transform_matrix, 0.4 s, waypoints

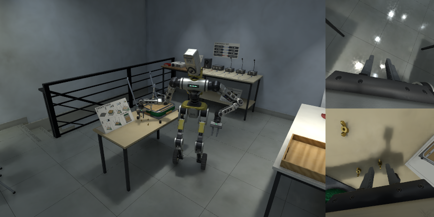R 97 -602 672, 0 0 -100, 46 -89 0, 33. L 329 269 721, 52 -7 -85, -14 -99 0, 34. Base. Camera 2058 286 1720, -87 -28 -40, -30 95 0
right matrix: 0.889 0.458 0.004 0.097 0.458 -0.889 0.000 -0.602 0.004 0.002 -1.000 0.672; gripper: 0.033
left matrix: 0.842 -0.138 0.521 0.329 -0.117 -0.990 -0.074 0.269 0.526 0.001 -0.850 0.721; gripper: 0.034
base: 0.000 0.000 0.000

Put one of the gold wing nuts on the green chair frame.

right matrix: 0.938 0.346 0.002 0.098 0.346 -0.938 0.002 -0.603 0.003 -0.001 -1.000 0.635
left matrix: 0.842 -0.138 0.522 0.329 -0.117 -0.990 -0.074 0.269 0.527 0.001 -0.850 0.721
